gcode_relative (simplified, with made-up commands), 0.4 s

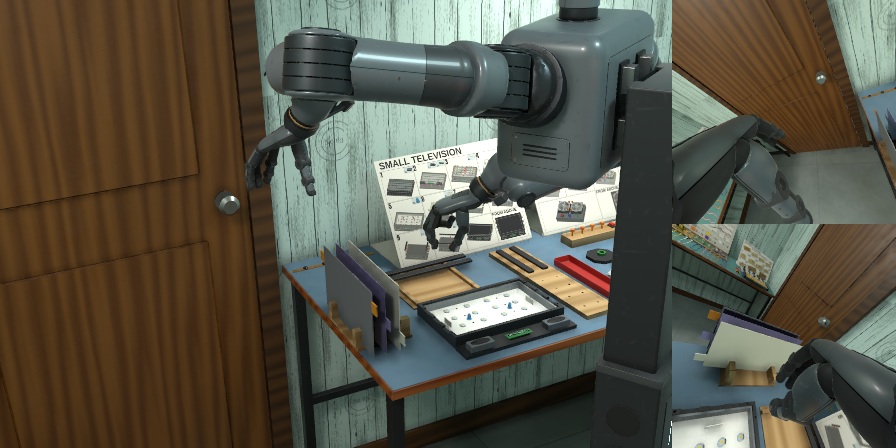R 391 -171 198, 14 10 -99, 90 40 17, 24, tips 17 27 124, 25 66 125, 6 67 125, -13 40 66. L 529 199 437, 0 1 -100, -100 0 0, 96, tips 17 13 122, 29 -106 123, 6 -107 125, -18 -107 121. Base. Camera -432 1310 968, 56 -73 -39, -81 -59 -5

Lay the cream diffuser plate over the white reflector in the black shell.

T1 G91 G1 X66.1 Y63.2 Z7.0 A1.3 B-7.1 C22.6 S8.7
T1 M100 (thumb) 0.0 4.1 -1.0
T1 M100 (index) -0.4 -3.8 -1.0
T1 M100 (middle) 0.0 -3.3 -1.0
